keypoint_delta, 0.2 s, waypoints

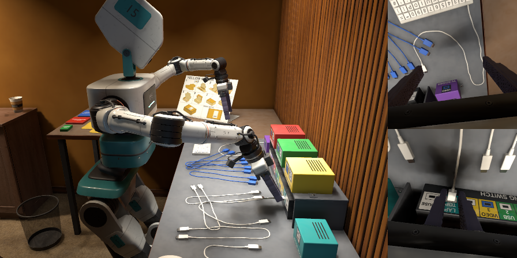R 286 583 931, 50 86 -5, 9 0 100, 25. L 173 451 1518, 20 98 -4, 19 0 98, 128. Base. Camera 634, -1 33 94, 100 2 0

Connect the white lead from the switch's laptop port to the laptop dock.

R499500500500500493501500505 L500500500 B500500500
